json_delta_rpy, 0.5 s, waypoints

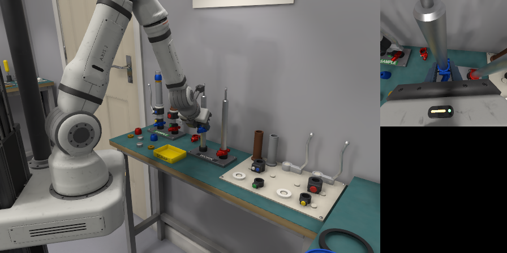R 476 288 114, 47 55 -69, 75 -66 -1, 30. Camera 223 -719 499, 18 92 -35, 98 -20 0

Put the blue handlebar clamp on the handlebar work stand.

{"arm": {"position": {"x": -1.1, "y": -1.6, "z": -65.5}, "rotation": {"roll": -0.5, "pitch": 0.1, "yaw": -9.7}, "grip": 0.19}}
